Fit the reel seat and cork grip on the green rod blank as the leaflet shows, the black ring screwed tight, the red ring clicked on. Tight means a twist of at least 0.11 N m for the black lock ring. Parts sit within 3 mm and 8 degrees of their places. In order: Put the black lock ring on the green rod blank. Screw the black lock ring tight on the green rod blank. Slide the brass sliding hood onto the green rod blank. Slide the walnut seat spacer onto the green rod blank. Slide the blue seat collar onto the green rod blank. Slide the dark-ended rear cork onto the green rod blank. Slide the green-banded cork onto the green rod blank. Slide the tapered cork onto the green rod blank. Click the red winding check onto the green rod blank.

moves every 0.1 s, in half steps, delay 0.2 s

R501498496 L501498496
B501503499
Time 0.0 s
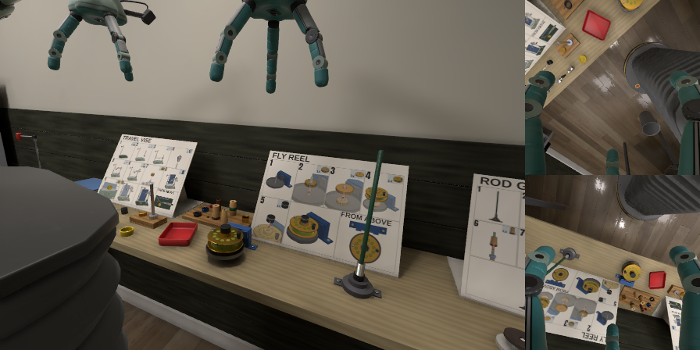C514 R505486342500600500416500555142t500418647i571541647m429541647e542448286 L419480378500600500584500445142t500582647i571459647m429459647e354448380

B503512496
R498498500 L498498500 B507524493
B511536489
B514545487
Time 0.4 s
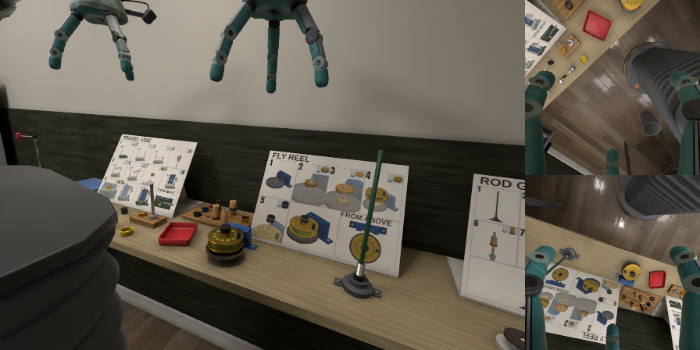C514 R505486342499600500417499556142t500418647i571541647m429541647e541448287 L419479379500600500583500445142t500582647i571459647m429459647e354448382

B515552485
B517557483
B518559482
B517557483
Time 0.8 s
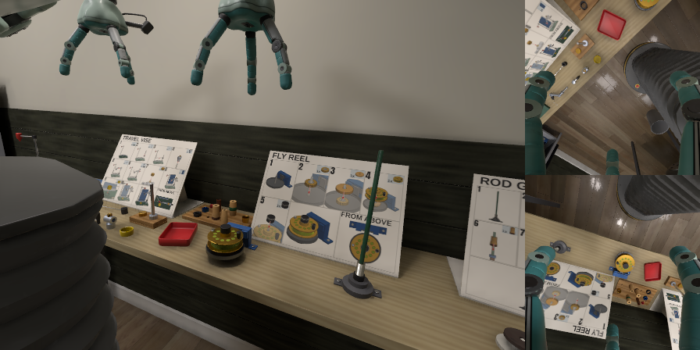C514 R493486357500600500419500559142t500418647i571541647m429541647e529448298 L409480398500600499581500441142t500582647i571459647m429459647e345448399

B516553484
B514547486
B512539488
B508529491
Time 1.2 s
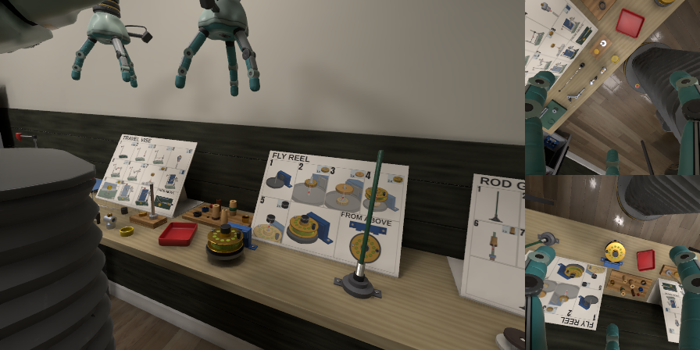C514 R481486372500600500422500563142t500418647i571541647m429541647e515448311 L400480417500600499578499437142t500582647i571459647m429459647e337448423

B505517495
hold
hold
hold
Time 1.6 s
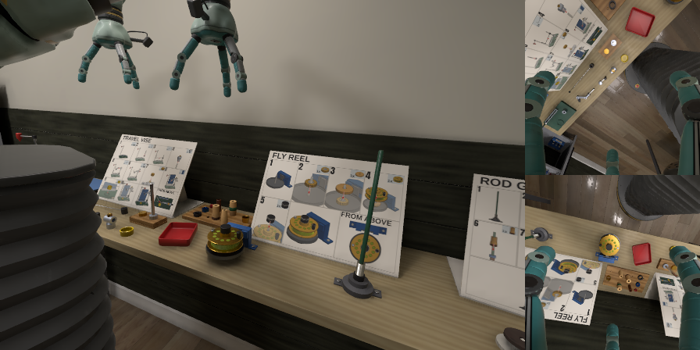C514 R476486380500600499424501565142t500418647i571541647m429541647e508448318 L396480427500600499576499436142t500582647i571459647m429459647e333448435

hold
hold
hold
hold
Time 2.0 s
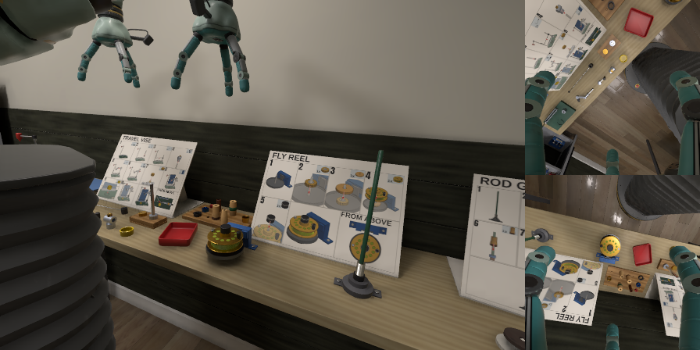C514 R478486378500600500424500565142t500418647i571541647m429541647e507448319 L397480425500600500576500436142t500582647i571459647m429459647e333448435

R499498496
hold
hold
hold
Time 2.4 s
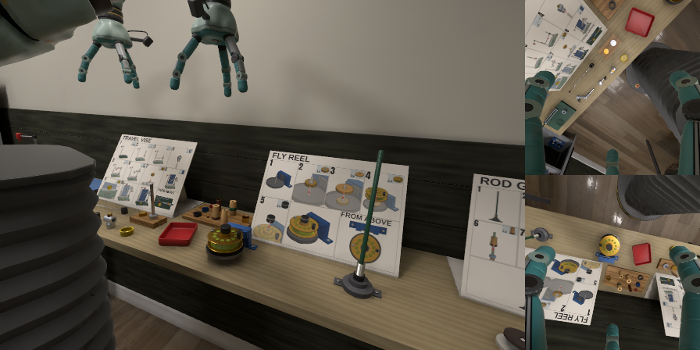C514 R477486379500600500424500565142t500418647i571541647m429541647e507448319 L396480426500600500577500436142t500582647i571459647m429459647e332448435

hold
Rt500503500i498499499m502499499
Rt500504501i494496502m506496502
Rt500513504i482490505m518490505
Rt500514504i482490505m518490505
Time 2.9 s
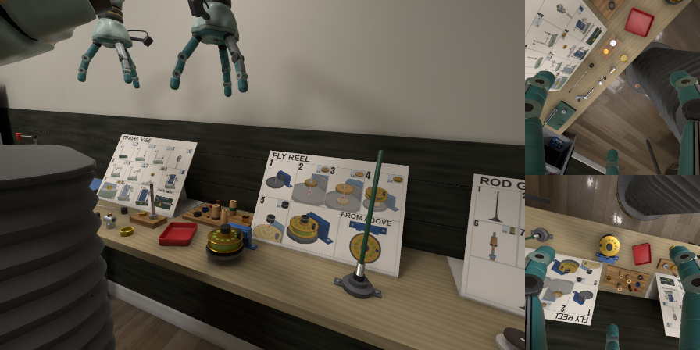C514 R477486379500600500424500565142t500419647i570540647m430540647e507448319 L396480426500600500576500436142t500582647i571459647m429459647e332448435

Ri482490504m518490504
Rt500507501i482490502m518490502
Rt500505500i482490500m514492500
Rt500505499i482490499m511494499
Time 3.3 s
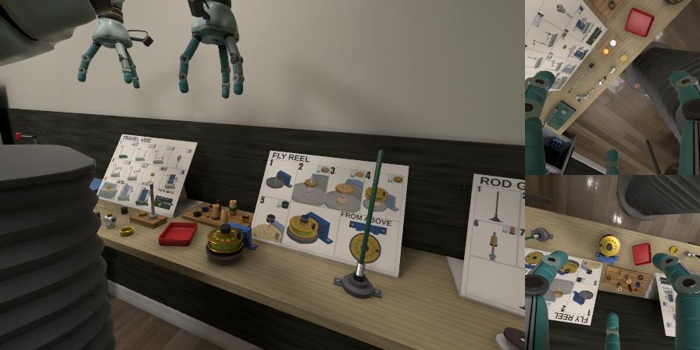C514 R477486379500600500424500565109t500433651i552530652m448530652e507448319 L396480426500600500576500436142t500582647i571459647m429459647e332448435

Rt500506499i482490498m507496498
Rt500509499i483490497m507496498
Rt500511498i483490495m506496497
Rt500512498i484490494m506496497
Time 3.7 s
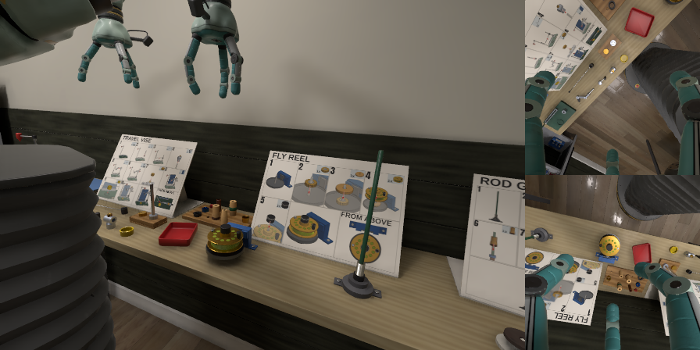C514 R477486379500600500424500565077t500440650i532519651m462522651e507448319 L396480426500600500576500436142t500582647i571459647m429459647e332448435

Rt500511497i484491493m505497497
Ri485491492m504498498
Ri485491491
Ri486492490
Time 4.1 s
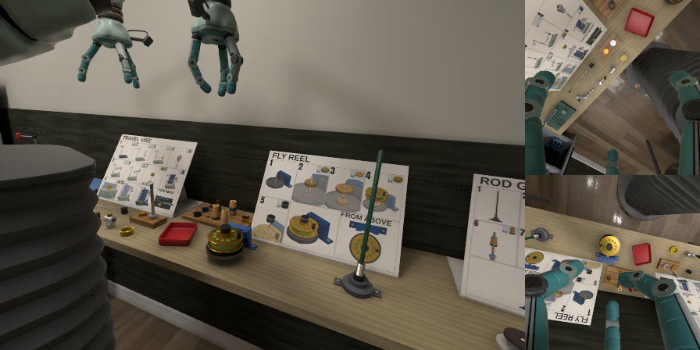C514 R477486379500600500424500565047t500454648i512507645m470517648e507448319 L396480426500600500576500436142t500582647i571459647m429459647e332448435

R500496494i487492489
Ri487493488
Ri488493487
Ri491495488
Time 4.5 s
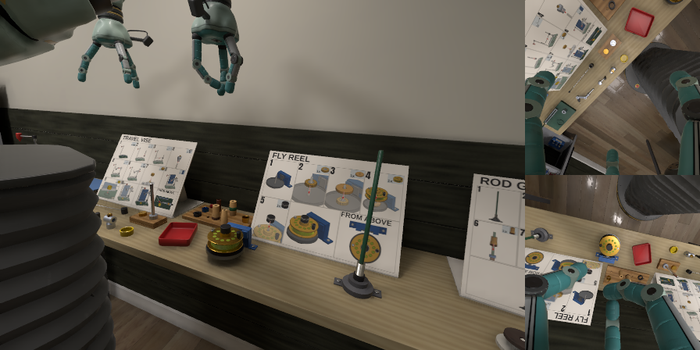C514 R477486379500600500424500565038t500457647i495497634m472516647e507448319 L396480426500600500576500436142t500582647i571459647m429459647e332448435

Ri494497490
Ri497498492
Ri498499493
R497504505502500499500i499499497
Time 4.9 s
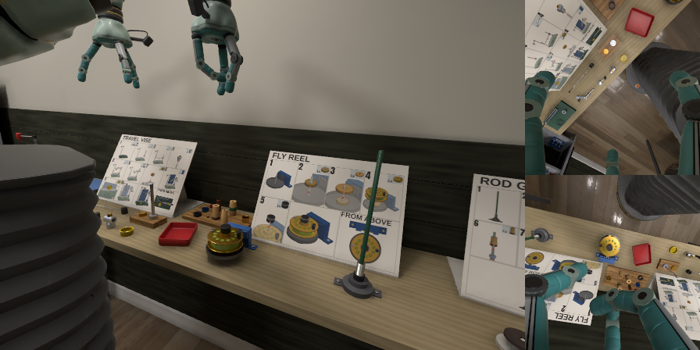C514 R477485378500600500424500565047t500457647i483490620m472516647e507447319 L396480426500600500576500436142t500582647i571459647m429459647e332448435

R493518519503502497500t500502499i499500497
R485540542508504494500t500501499i500500497
R479564567511506490500t500500499i500500497
R472580586515508489500i500500497
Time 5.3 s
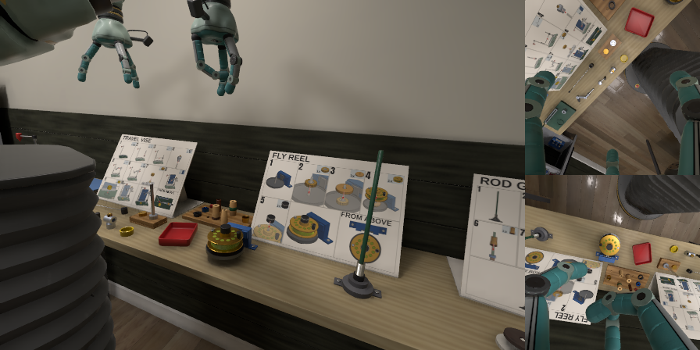C514 R477486380501600500424500565048t500458646i481489614m472516647e507448320 L396480426500600500576500436142t500582647i571459647m429459647e332448435

R469590597516510487500t500500499i500500497
R467594599518510488500t500500499i500500497
R463594598518510486500i500500497
R459594595518510486500t500500499i500500497
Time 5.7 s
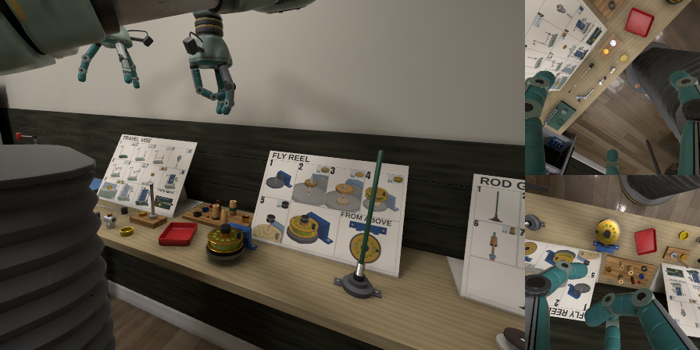C514 R473498393506600507427500568048t500458645i481489610m472516647e505456330 L396480426500600500576500436142t500582647i571459647m429459647e332448435

R456594594518510486500t500501499i500500497
R452596593518510486500i500500497
R446596591518510486500t500502499i500500497
R441596588518510486500i500500497
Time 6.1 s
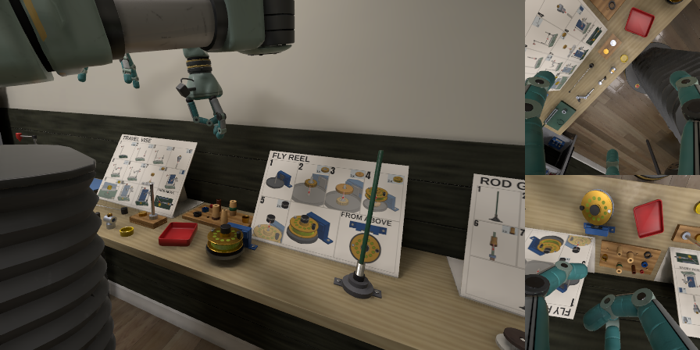C514 R467514409515598515431500572048t500458644i481489606m472516647e499465344 L396480426500600500576500436142t500582647i571459647m429459647e332448435

R435596585518510486500t500502499i500500497
R434594582518510486500i500500497
R430594581520510486500t500502499i500500497
R435596576518508488500i500500497
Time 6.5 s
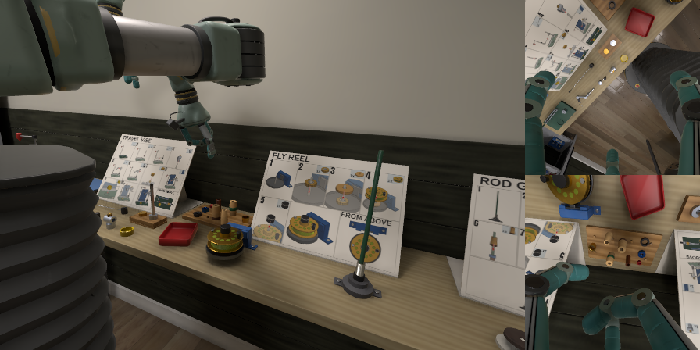C514 R458531425524594523435498576046t500460643i481489603m472516647e489476357 L396480426500600500576500436142t500582647i571459647m429459647e332448435

R442598566515508489500t500502499i500500497
R457590549513506491500i501500497
R472578528t500502499i501500497
R487554511i501500497
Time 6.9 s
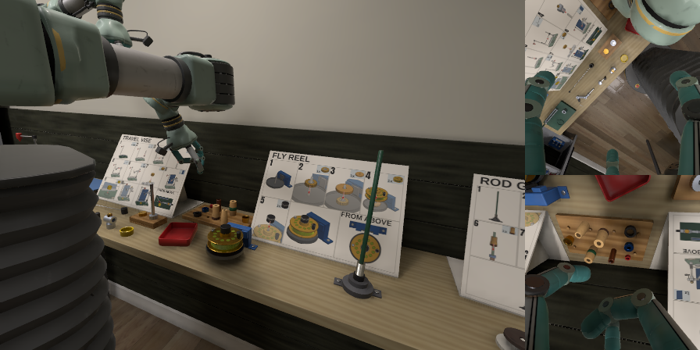C514 R449545437531591529439496579045t500462642i481489600m472516647e474488367 L396480426500600500576500436142t500582647i571459647m429459647e333448435

R496530501t500502499
hold
R500502498t500502499
hold
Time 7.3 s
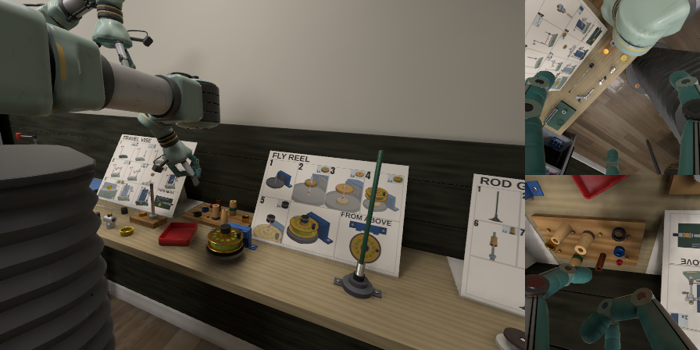C514 R444557443534588532440494580043t500465641i482489596m472516647e468496370 L396480426500600500576500436142t500582647i571459647m429459647e333448435

Rt500501499
Rt500501499
Rt500501499
R501496496t500501499
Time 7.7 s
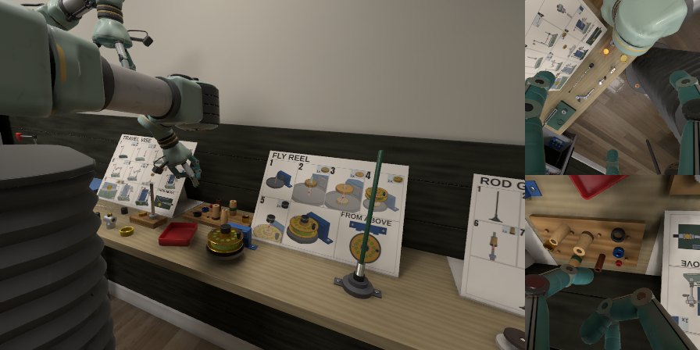C514 R444558443534588532440494580041t500466640i482489596m472516647e468496370 L396480426500600500576500436142t500582647i571459647m429459647e333448435

Rt500501499
Rt500501499
Rt500501499
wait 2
R502514499501496496500
R502536499502494492500
R502566499501488488500
R502584500502486484500
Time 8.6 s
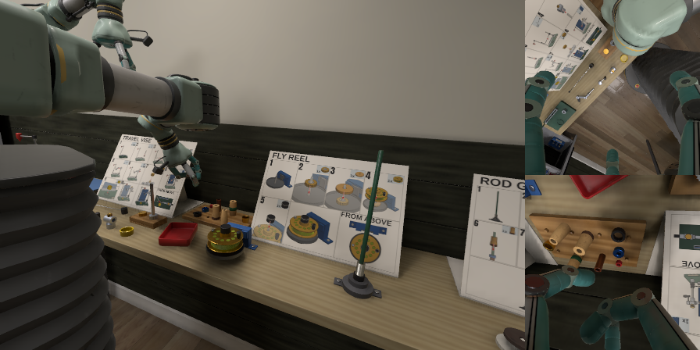C514 R445559443535588533439495579040t500469638i482489596m472516647e468496370 L396480426500600500576500436142t500582647i571459647m429459647e333448435

R502582500502486484500
R500566500503488486500
R500538498
R500518498501496496500
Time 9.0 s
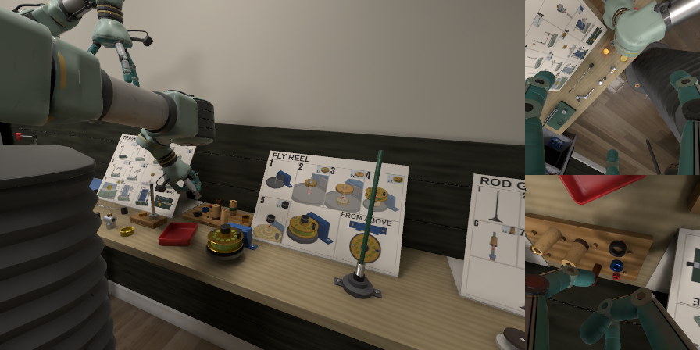C514 R445572444540585536433499575040t500469638i482489596m472516647e466504370 L396480426500600500576500436142t500582647i571459647m429459647e333448435

R501504496
hold
hold
hold
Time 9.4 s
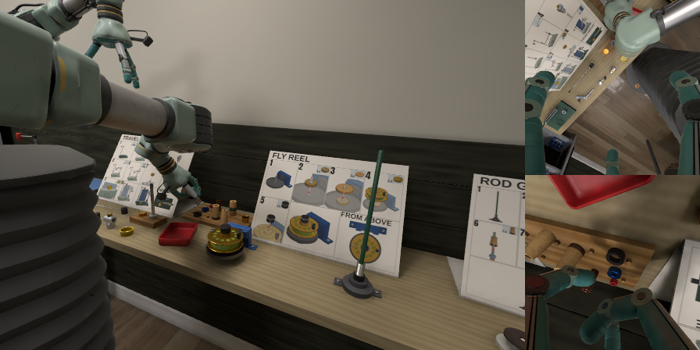C514 R445576444541583537432501573040t500469638i482489596m472516647e464508370 L396480426500600500576500436142t500582647i571459647m429459647e333448435

R499514496492500498500
R497530495486500498500
R497548495486500498500
R499556496
R499554496496500499500
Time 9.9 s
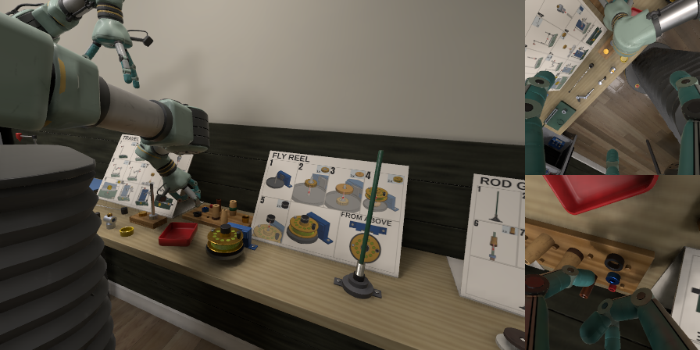C514 R445579444542585533432505573040t500469638i482489596m472516647e463509370 L396480426500600500576500436142t500582647i571459647m429459647e333448435

R501542496
R501524496
R499510496
hold
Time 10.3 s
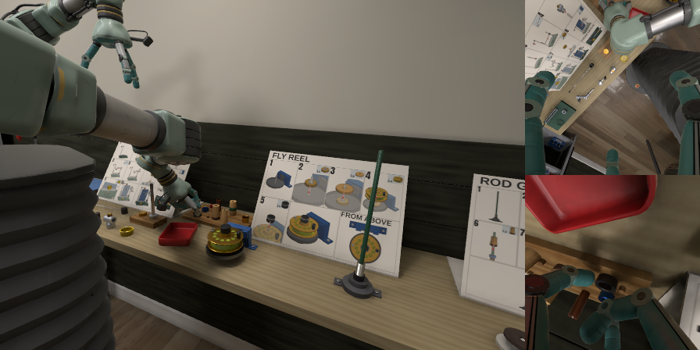C514 R445588444542585531432507573040t500469638i482489596m472516647e458515370 L396480426500600500576500436142t500582647i571459647m429459647e333448435

hold
hold
R500498498
hold
R500498498
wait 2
R499498498
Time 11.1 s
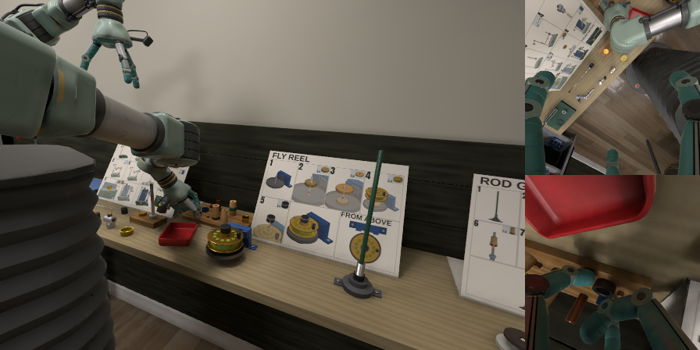C514 R445589444542585531432507573040t500469638i482489596m472516647e458516370 L396480426500600500576500436142t500582647i571459647m429459647e333448435

hold
R499500496
R501498496
hold
Rt500501499
Rt500500499
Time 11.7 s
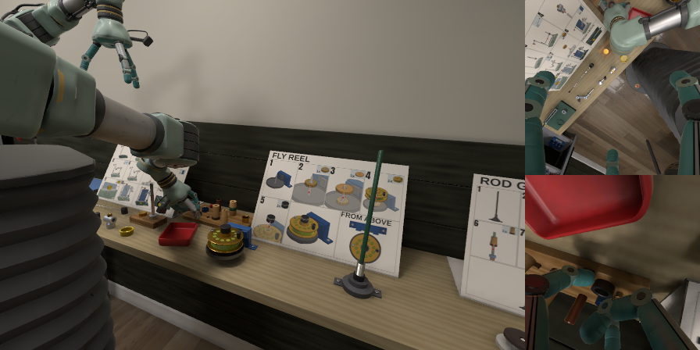C514 R445589444542585531432507573040t500469638i482489596m472516647e457516370 L396480426500600500576500436142t500582647i571459647m429459647e333448435

hold
Rt500508499m503498501
hold
Rm503498501
Rm504498501
Rm504498501
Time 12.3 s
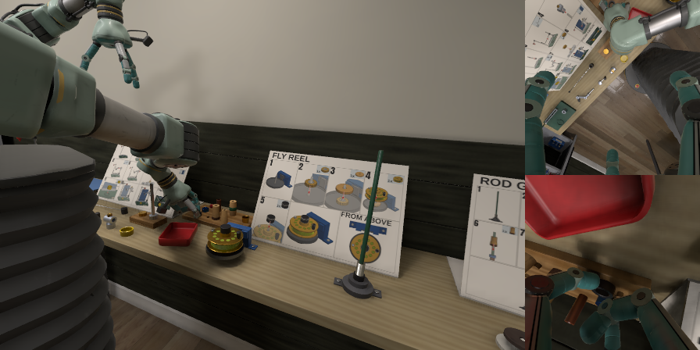C514 R445589444542585531432507573033t500476636i482489596m474515648e457516370 L396480426500600500576500436142t500582647i571459647m429459647e333448435

Rm504497500
Rt500500501m505497500
Rm506497499
Rm506497499
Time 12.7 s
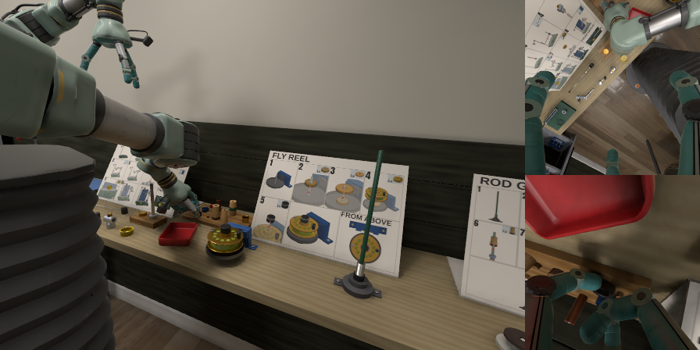C514 R445589444542585531432507573030t500477636i482489596m478513649e457516370 L396480426500600500576500436142t500582647i571459647m429459647e333448435

hold
Rt500500499
Rt500499499
Rt500498499
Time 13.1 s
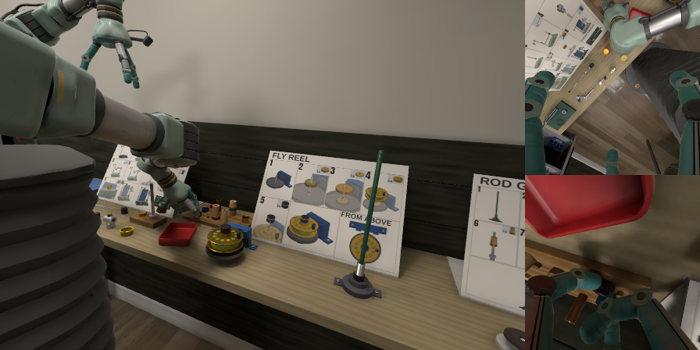C514 R445589444542585531432507573029t500477637i482489596m479512649e457516370 L396480426500600500576500436142t500582647i571459647m429459647e333448435

Rt500499499
Rt500501499
Rt500502500
hold
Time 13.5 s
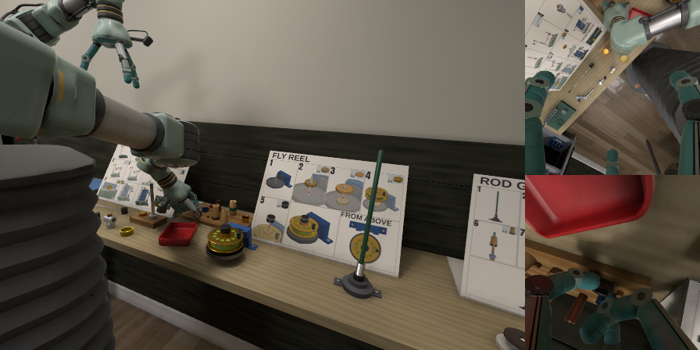C514 R445589444542585531432507573029t500475636i482489596m480511649e458516370 L396480426500600500576500436142t500582647i571459647m429459647e333448435

Rt500502501
Rt500503500
Rt500504498
Rt500503498
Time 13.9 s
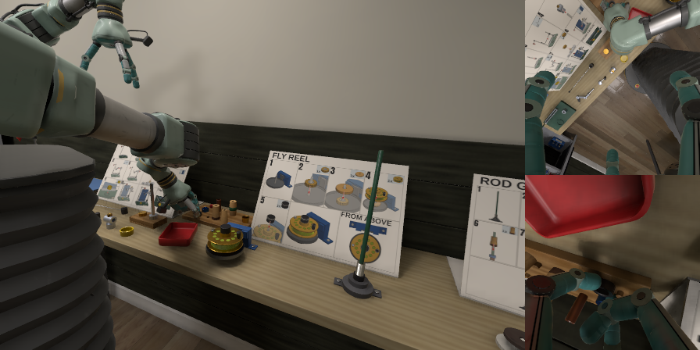C514 R445589444542585531432507573029t500477637i482489596m480511649e458516370 L396480426500600500576500436142t500582647i571459647m429459647e333448435

Rt500501499
Rt500500499
R499496498t500499499
R499480496t500498499
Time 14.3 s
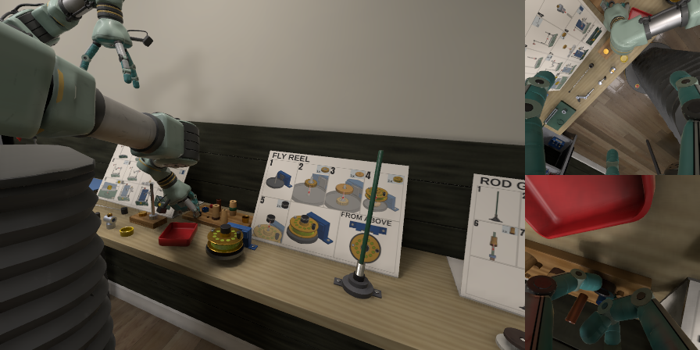C514 R445589444542585531432507573028t500478636i482489596m480512649e458516370 L396480426500600500576500436142t500582647i571459647m429459647e333448435

R499458496t500499499
R501426496t500501499
R506406493t500503498
R523396481500494500500t500506498
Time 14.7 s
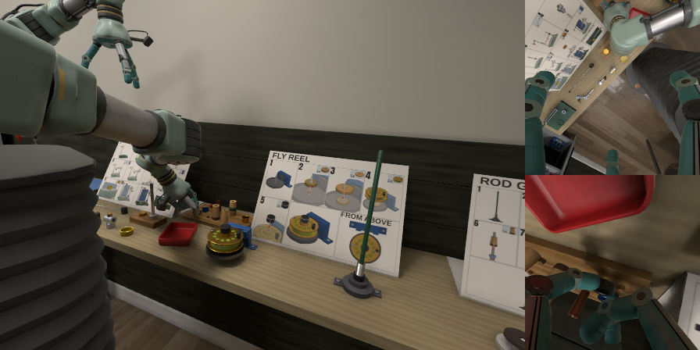C514 R445587444542585531432507573028t500475635i482489596m482511648e458514370 L396480426500600500576500436142t500582647i571459647m429459647e333448435

R546400466500486500500t500507497
R573412446500478500500t500508498
R591424434500474500500
R601430427500470500500
